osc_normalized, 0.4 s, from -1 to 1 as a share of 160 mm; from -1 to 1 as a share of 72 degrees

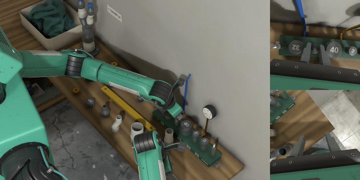R 526 -189 922, 41 -12 -90, -30 -95 -1, 55. L 714 70 849, 44 3 -90, 10 -99 1, 22. Base. Camera 49 -854 2190, 31 61 -73, 89 -46 -1

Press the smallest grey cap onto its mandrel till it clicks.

[-0.005, 0.000, 0.003, 0.000, 0.000, 0.000, 0.00, -0.002, -0.001, -0.147, 0.000, 0.000, 0.000, 1.00, 0.000, 0.000, 0.000]
